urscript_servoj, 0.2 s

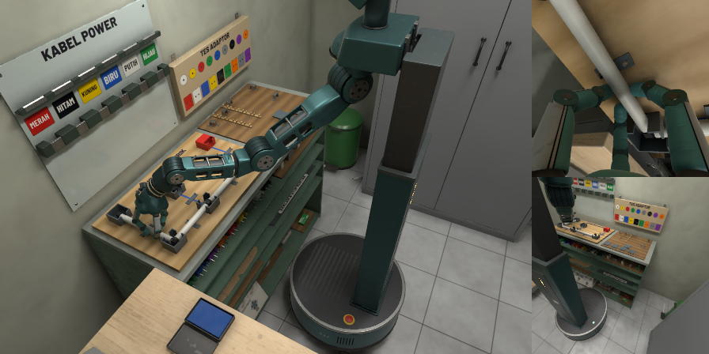R joints -48 53 51 -7 -53 -153, 516 515 889, 3 29 -96, -87 -46 -17, 23, tips 0 -18 151, 20 11 153, -16 9 150. Torso joints 614. Base. Camera -208 988 1823, 38 -62 -68, -88 -47 -6
servoj([-0.8463, 0.9207, 0.8905, -0.1191, -0.9238, -2.6786])
rq_move(215)
set_thumb([0.000, -0.018, 0.151])
set_index([0.020, 0.011, 0.153])
set_middle([-0.016, 0.009, 0.150])
set_torso([0.614])
set_base([0.000, 0.000, 0.0000])

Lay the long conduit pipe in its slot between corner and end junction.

servoj([-0.8464, 0.9212, 0.8867, -0.1195, -0.9207, -2.6782])
rq_move(214)
set_thumb([0.000, -0.019, 0.151])
set_index([0.021, 0.011, 0.153])
set_middle([-0.017, 0.009, 0.150])
set_base([0.000, 0.000, 0.0002])
